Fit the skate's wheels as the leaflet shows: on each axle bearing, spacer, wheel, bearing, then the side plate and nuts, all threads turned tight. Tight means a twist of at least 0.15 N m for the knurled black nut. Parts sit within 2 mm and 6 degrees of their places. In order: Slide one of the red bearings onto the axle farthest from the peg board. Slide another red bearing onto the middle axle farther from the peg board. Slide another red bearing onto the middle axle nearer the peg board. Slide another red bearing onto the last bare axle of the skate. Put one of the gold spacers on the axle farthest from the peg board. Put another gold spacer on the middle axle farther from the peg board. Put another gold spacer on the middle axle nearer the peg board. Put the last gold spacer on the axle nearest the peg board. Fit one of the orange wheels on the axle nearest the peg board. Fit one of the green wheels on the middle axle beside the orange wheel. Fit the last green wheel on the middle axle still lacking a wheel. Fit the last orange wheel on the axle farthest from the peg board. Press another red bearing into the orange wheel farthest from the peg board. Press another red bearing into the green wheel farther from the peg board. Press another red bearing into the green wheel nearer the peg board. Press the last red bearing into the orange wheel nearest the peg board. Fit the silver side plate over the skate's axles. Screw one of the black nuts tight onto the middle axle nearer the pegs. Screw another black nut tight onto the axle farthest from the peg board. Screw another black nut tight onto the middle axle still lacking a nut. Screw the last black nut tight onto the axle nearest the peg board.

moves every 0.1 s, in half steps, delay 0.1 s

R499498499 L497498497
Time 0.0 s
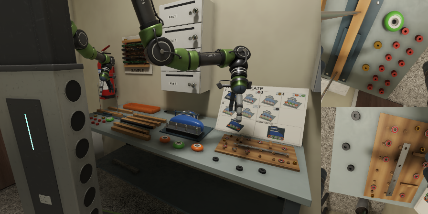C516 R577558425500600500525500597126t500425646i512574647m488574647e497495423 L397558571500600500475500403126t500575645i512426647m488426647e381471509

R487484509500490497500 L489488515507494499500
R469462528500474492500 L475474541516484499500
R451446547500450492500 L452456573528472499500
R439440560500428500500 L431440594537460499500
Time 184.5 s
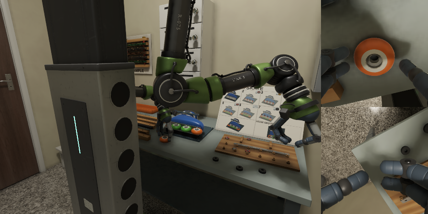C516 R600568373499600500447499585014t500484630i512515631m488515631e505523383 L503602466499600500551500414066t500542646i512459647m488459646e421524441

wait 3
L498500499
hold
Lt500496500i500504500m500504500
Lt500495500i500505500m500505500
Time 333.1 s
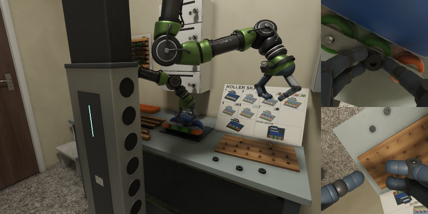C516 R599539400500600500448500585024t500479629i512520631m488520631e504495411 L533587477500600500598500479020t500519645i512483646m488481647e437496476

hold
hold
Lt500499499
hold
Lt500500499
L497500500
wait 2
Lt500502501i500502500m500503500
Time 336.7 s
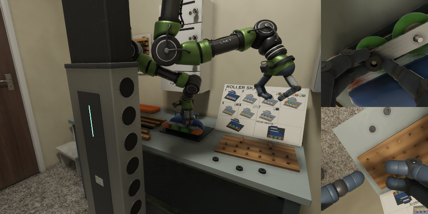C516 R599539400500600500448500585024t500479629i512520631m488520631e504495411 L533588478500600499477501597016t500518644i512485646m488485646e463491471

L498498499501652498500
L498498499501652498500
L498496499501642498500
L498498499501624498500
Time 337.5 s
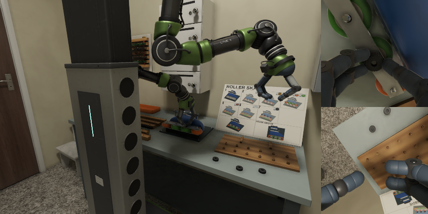C516 R599539400500600500448500585024t500479629i512520631m488520631e504495411 L533588478500600500596500527016t500518644i512485646m488485646e437496475

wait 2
L498498499
Lt500496499i500504499m500503499
Lt500499500i500501500m500501500
Lt500501500i500499500m500499500
Lt500502500i500498500m500498500
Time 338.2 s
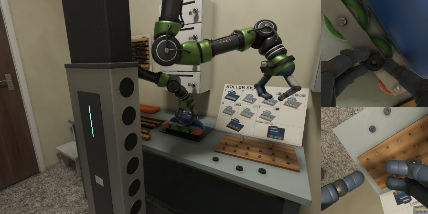C516 R599539400500600500448501585024t500479629i512520631m488520631e504495411 L533588478500600500597500524018t500519645i512484647m488484647e437496475

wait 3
Lt500498500
L497498500500486500500i500500499
L497498500500456500500
L497496500500426500500
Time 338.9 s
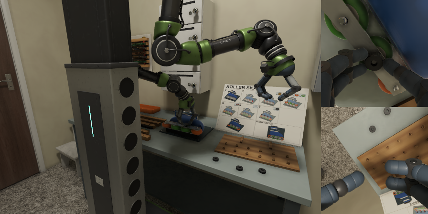C516 R599539400500600500448500585024t500479629i512520631m488520631e504495411 L533588478500600500596500528020t500520645i512483646m488483646e437496475

L497496500500402500500
L497496500500378500500t500499499
L500496500500362500500
L500498500501350498500
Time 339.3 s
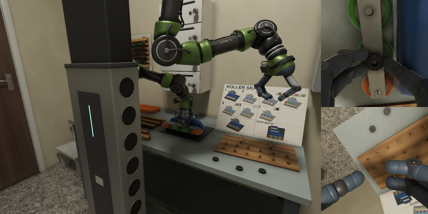C516 R599539400500600500448501585024t500479629i512520631m488520631e504495411 L533587478500600499556501583020t500520645i512483646m488483646e445495474

L500498500501348498500
L497498500502346501500
L497498500502348501500t500499500
L496498499499348502500
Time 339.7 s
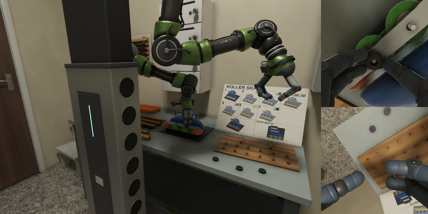C516 R599539400500600500448500585024t500479629i512520631m488520631e504495411 L533587478501600499481501598019t500519644i512483646m488483646e457493472

L496498499499348502500
L496498499499346502500
L497496500499348502500
L498498499499348502500
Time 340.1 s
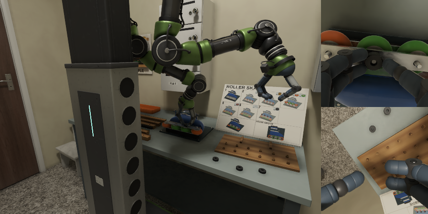C516 R599539400500600500448500585024t500479629i512520631m488520631e504495411 L533587477501600500411501546019t500519644i512483646m488483646e473487473

L498498499499348502500
L498498499499348502500
L497498500498348499500
L496498499498348499500
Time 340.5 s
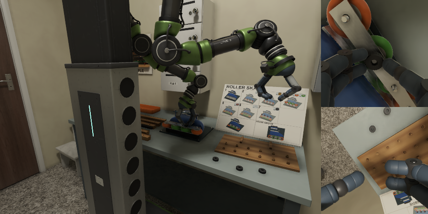C516 R599539400500600500448500585024t500479629i512520631m488520631e504495411 L533587477500600500408500460019t500519644i512483646m488482646e477484478

L497498497498348499500
L498498499498348499500
L498500499498348499500
L497500500498346499500
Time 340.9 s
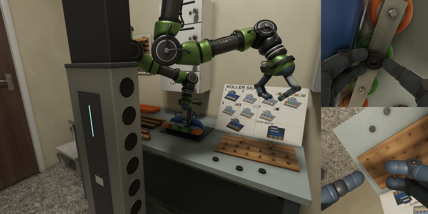C516 R599539400500600500448500585024t500479629i512520631m488520631e504495411 L533587477500600501474501403019t500519644i512483646m488482646e464490481

L497500500498348499500
L497498500498348499500
L498498499500356497500
L498500499500372497500t500498500
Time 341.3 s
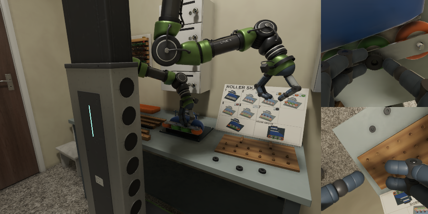C516 R599539400500600500448500585024t500479629i512520631m488520631e504495411 L533587477499600500568501426020t500520644i512483646m488482646e444496478

L497502500501388498500
L498504499500408497500
L498502499500438497500
hold
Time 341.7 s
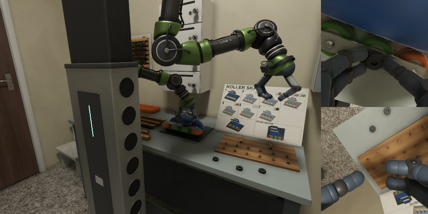C516 R599539400500600500448500585024t500479629i512520631m488520631e504495411 L533587477500600500597500475019t500519645i512483646m488482646e437496476

Lt500499499
Lt500499499i500500501
hold
Lt500502501i500503501m500503500
Lt500499500i500501499m500502499
Lt500495499i500504498m500505498
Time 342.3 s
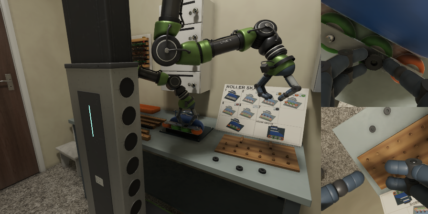C516 R599539400500600500448500585024t500479629i512520631m488520631e504495411 L533588477500600500598500479019t500520645i512483646m488484646e437496476

Lt500492498i500505498m500506498
L500500500500506500500t500494498i500503499m500503499
L497500500502534501500t500494498i500503499m500504499
L497500500502564501500t500494498i500504499
L497500500500588500500t500493498m500505499
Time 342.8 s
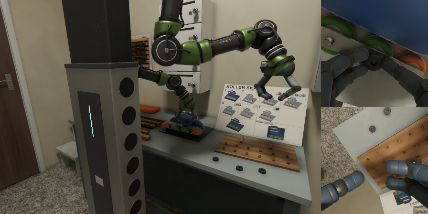C516 R599539400500600500448500585024t500479629i512520631m488520631e504495411 L533588477500600500595500470017t500518644i512484646m488485646e437496476

L497500500500612500500t500492498i500505499m500506499
L497500500498632499500t500491497m500506498
L497500500498646499500
L498500499497652500500
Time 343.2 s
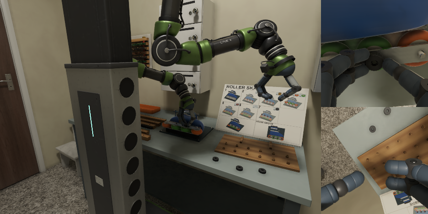C516 R599539400501600500448500585024t500479629i512520631m488520631e504495411 L533588477500600501548501412016t500519644i512485646m488486646e447495479

L498498499499654502500
L497498500499654502500
L497498500499654502500
L497498500500654503500
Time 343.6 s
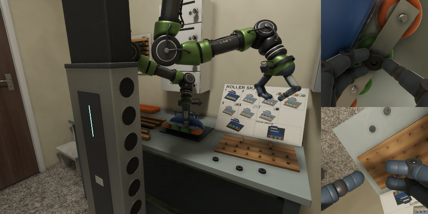C516 R599539400501600500448501585024t500479629i512520631m488520631e504495411 L533588477501600500472501404016t500518644i512485646m488486646e460492481

L497498500500654503500
L497498500502654501500
L497498500502654501500
L497498500502654501500
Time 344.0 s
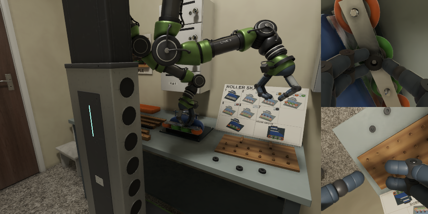C516 R599539400500600500448501585024t500479629i512520631m488520631e504495411 L533588478501600500408501462016t500518644i512485646m488486646e475486480

L497498500502654501500
L497498500503654503500
L498498499503654503500
L498498499503654500500
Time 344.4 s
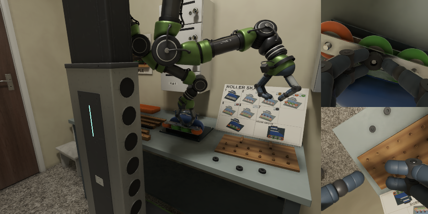C516 R599539400500600500448500585024t500479629i512520631m488520631e504495411 L533588478501600499412501548016t500518644i512484646m488486646e476485474

L498498499503656500500
L497498500501656498500
L498498499503656500500
L498498499501654498500
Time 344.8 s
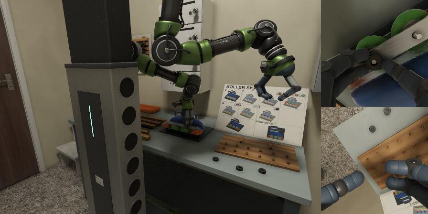C516 R599539400500600500448500585024t500479629i512520631m488520631e504495411 L533588478500600499483501599016t500518644i512484646m488486646e462491471

L498498499503654497500
L496498499503652497500
L497498500503638497500
L496498499501620498500
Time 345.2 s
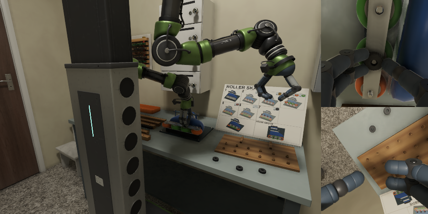C516 R599539400500600500448500585024t500479629i512520631m488520631e504495411 L533588477499600499566501575016t500518644i512485646m488486646e446495474

L496498499500604497500
L497498500500576497500
hold
L497498500500516497500
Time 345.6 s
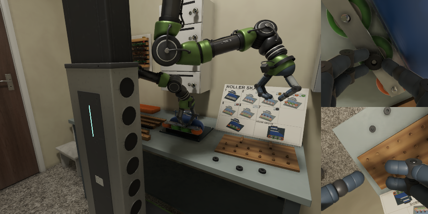C516 R599539400500600500448500585024t500479629i512520631m488520631e504495411 L533588477499600500596501526015t500518644i512484646m488486646e438496475

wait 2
Li500505498m500505498
Lt500496499i500502499m500502499
Lt500501500i500499500m500499500
Lt500502500i500498500m500498500
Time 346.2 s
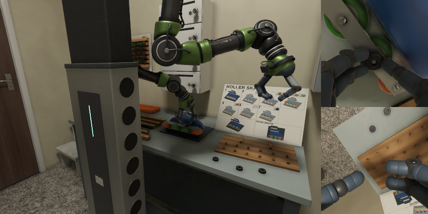C516 R599539400500600500448500585024t500479629i512520631m488520631e504495411 L533588477500600500597500525018t500519645i512483646m488485646e437496475

Lt500502500i500498500m500498500
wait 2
L498498499500478500500
L497496500500446500500
L500494500500418500500
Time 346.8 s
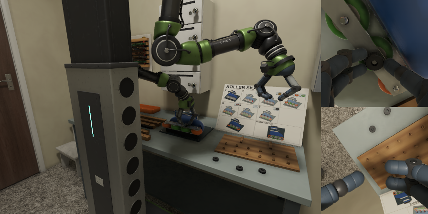C516 R599539400500600500448500585024t500479629i512520631m488520631e504495411 L533588477500600500595500530021t500521645i512482646m488483646e437496475

L499494502500394500500
L500496500500374500500
L500498500501358498500
L500498500501350498500i500498500m500498500
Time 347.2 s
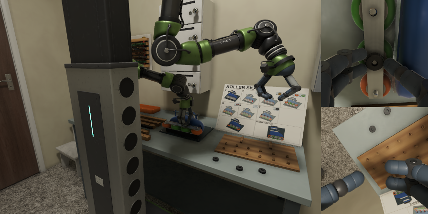C516 R599539400501600500448501585024t500479629i512520631m488520631e504495411 L532587478500600499559501581021t500521645i512482646m488483646e443496474

L500498500503348500500m500497500
L498498499502346501500i500498500
L498498499499346502500t500501501
L496498499499346502500m500499501
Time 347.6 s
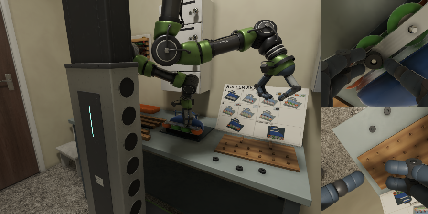C516 R599539400500600500448500585024t500479629i512520631m488520631e504495411 L533587478501600500464500593023t500521645i512480647m488480646e463491471

L496498499499348502500
L496498499499348502500
L497498497497348500500
L497498497497346500500
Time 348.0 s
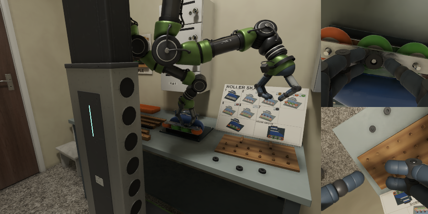C516 R599539400500600500448500585024t500479629i512520631m488520631e504495411 L533587478501600501405501530025t500522646i512480647m488480647e476485474

L497498497497346500500
L497498500497348500500
L497498500497348500500
L497498500497348500500
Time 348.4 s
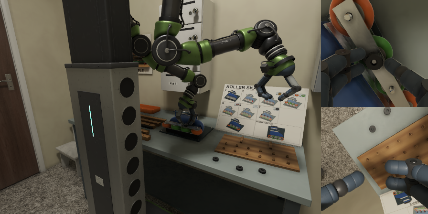C516 R599539400500600500448500585024t500479629i512520631m488520631e504495411 L533587477501600500412501453025t500522646i512480647m488480647e475485479

L497498497497348500500
L497498497498348499500
L498500499500348500500
L497500500500348500500
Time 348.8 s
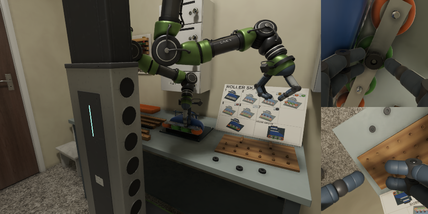C516 R599539400500600500448500585024t500479629i512520631m488520631e504495411 L533587477500600501492501400025t500522646i512480647m488480647e458492481

L497500500498348499500
L497498500500348497500
L498498499501358496500
L498500499503376497500
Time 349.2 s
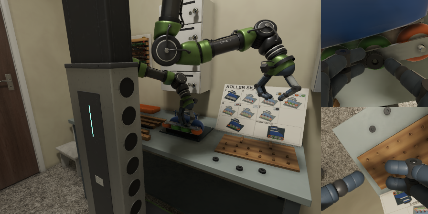C516 R599539400500600500448500585024t500479629i512520631m488520631e504495411 L533587477498600500565501424025t500522646i512480647m488480647e446495478

L500502500503394497500
L501502498501418496500
L501500498500450497500
L500500497500476497500
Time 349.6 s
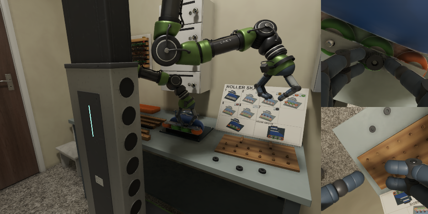C516 R599539400500600500448500585024t500479629i512520631m488520631e504495411 L533587478500600500597500474025t500522646i512480647m488480647e438496476

hold
hold
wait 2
Lt500495500i500505500m500506500
hold
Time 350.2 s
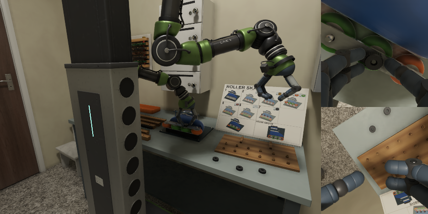C516 R599539400500600500448500585024t500479629i512520631m488520631e504495411 L533588477500600500598500480025t500522646i512480647m488480647e437496476

Lt500495500i500505500
Lt500498499i500501499m500501499
Lt500494497i500503498m500504498
Lt500490496i500506498m500507497
L497500500500514500500t500490496i500507498m500508497
L496500502502544501500t500490496i500507498
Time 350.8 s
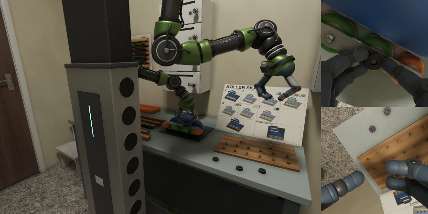C516 R599539400500600500448500585024t500479629i512520631m488520631e504495411 L533588477500600500598500480016t500518645i512484646m488484646e437496476

L496500499500572500500
L496500499500596500500
L497500500500618500500
L497498500500636500500t500490497
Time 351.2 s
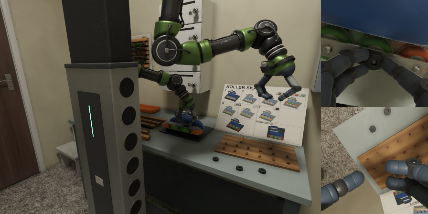C516 R599539400500600500448500585024t500479629i512520631m488520631e504495411 L533588477500600501582501442015t500518645i512484646m488485646e442496477

L497498500499648502500
L497498500499654502500
L497498500499654502500
L497498500499654502500
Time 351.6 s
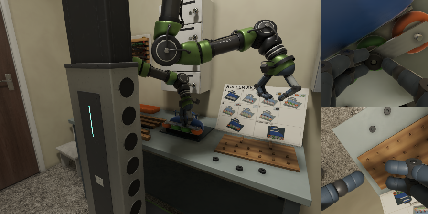C516 R599539400501600500448500585024t500479629i512520631m488520631e504495411 L533588477500600501521501402015t500518645i512485646m488485646e452494480

L497498500499654502500
L497498500500654503500
L497498500500654503500
L497496500500654503500
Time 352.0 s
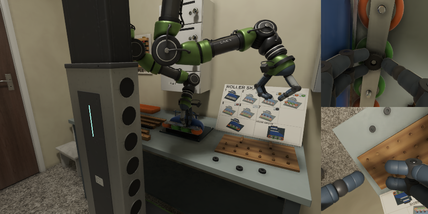C516 R599539400500600500448501585024t500479629i512520631m488520631e504495411 L532588477502600500437501423015t500518645i512485646m488485646e469488481

L497496500500654503500
L497498500503654503500
L498498499503654503500
L498498499503654500500
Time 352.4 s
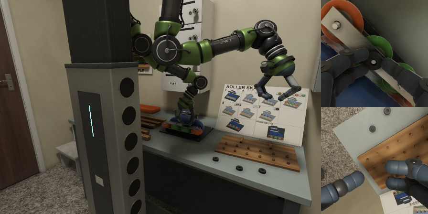C516 R599539400500600500448500585024t500479629i512520631m488520631e504495411 L532588478501600499401501512015t500517645i512484646m488485646e477484475

L498498499503654500500
L498498499503654500500
L498498499503654500500
L498498499503656500500
